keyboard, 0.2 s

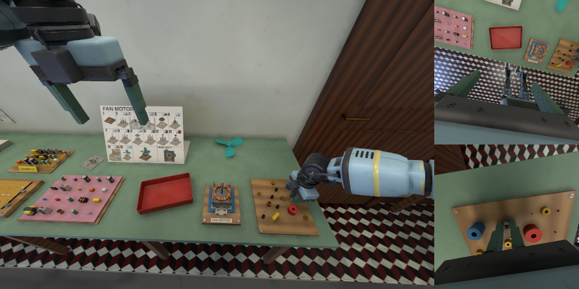R 328 583 305, 1 100 0, 6 0 -100, 16. L -201 145 240, 0 100 0, 100 0 -3, 110. Base. Head 2 42. Camera 609, 0 67 74, 100 0 0

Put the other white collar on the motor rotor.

R> a2 r10 x5
